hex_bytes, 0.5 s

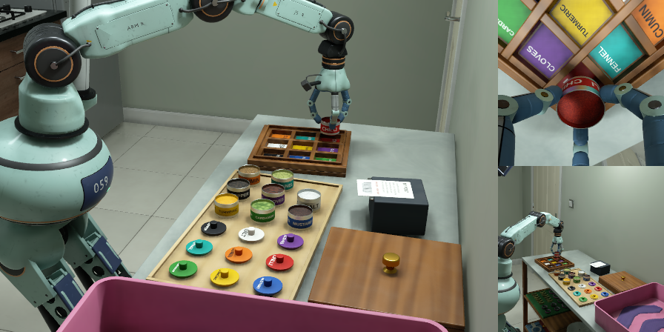R 220 607 1593, 0 100 0, -7 0 100, 47, tips 0 -31 146, 27 15 146, -28 16 146. Base. Camera 1484, 0 42 91, 100 0 0

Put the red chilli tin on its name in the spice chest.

80080293E800800800C6C8008008008008008007FD7EA7FF800800800
